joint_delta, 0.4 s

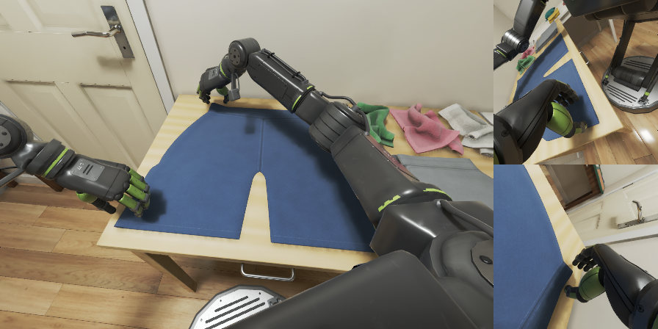R joints 74 21 -55 55 68 -61 -49, 710 -141 846, 39 -18 -90, 43 90 1, 46, tips 15 17 124, 21 77 125, 4 77 125, -12 78 122, -27 80 109. L joints 61 48 -51 108 108 -91 -55, 376 150 847, -1 0 -100, 39 92 -1, 46, tips 15 -16 124, 21 -77 125, 4 -78 126, -12 -78 122, -27 -80 109. Torso joints 282. Base. Head -20 50. Camera 95 -26 1246, 60 -22 -77, -34 -94 0

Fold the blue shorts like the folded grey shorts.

R496499500498499504498499t500500500i500500500m500500500r500500500l500500500 L495493495494501490474500t500500500i500500500m500501500r500500500l500500500 B500500500
